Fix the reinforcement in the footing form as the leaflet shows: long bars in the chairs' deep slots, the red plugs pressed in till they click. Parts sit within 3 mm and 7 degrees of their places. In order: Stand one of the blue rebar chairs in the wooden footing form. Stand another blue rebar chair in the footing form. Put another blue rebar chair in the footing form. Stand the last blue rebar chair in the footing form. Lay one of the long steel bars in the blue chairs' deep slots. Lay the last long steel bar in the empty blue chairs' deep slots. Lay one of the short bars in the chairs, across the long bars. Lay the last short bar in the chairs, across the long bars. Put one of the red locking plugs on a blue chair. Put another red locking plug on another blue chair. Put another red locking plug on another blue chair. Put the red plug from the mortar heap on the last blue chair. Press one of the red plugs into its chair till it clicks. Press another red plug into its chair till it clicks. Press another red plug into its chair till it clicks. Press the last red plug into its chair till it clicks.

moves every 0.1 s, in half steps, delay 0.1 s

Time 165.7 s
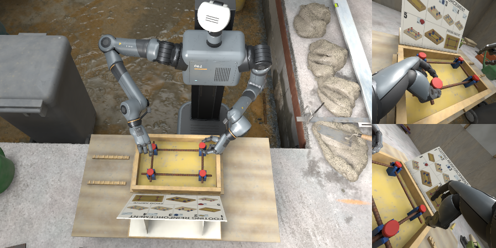C563 R443813375499593463546467418028t517515623i526577625m506544575r487540566e398765494 L514833387418553522514482597015t516475623i525431624m506455563r486457556e591830481

L504524499
L502520499
L500512500
L500506500
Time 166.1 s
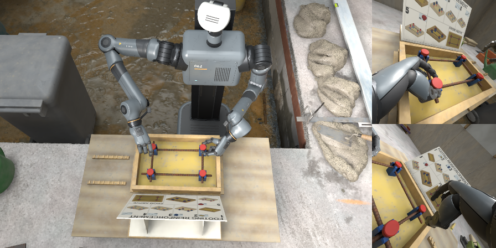C563 R443813375499593463546467418028t517515623i526577625m506544575r487540566e398765494 L515837387418553522514482597015t516475623i525431624m506455563r486457556e592829482

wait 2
Ri500501500
Rt516508501i501511500m500500506r500500501
Rt540527494i503531496m500511531r500499515
Rt553549479i506554482m500554550r499526547
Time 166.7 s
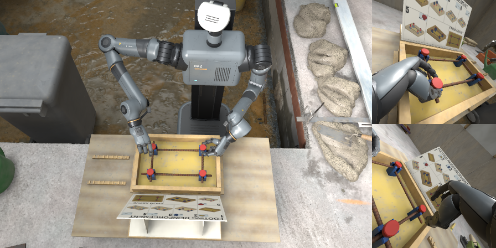C563 R444813375499593463546467418029t520516624i526579625m506544576r487540567e398765494 L515838387418553521514482597015t517475623i525432624m506455563r486457556e592829482

Rt539564462i505549477m500597529r494576547
Rt503566455i504531480m500598496r492598519
Rt485546468i501513489m500562476r492582485
Rt486521486i501506494m500513491r497532485
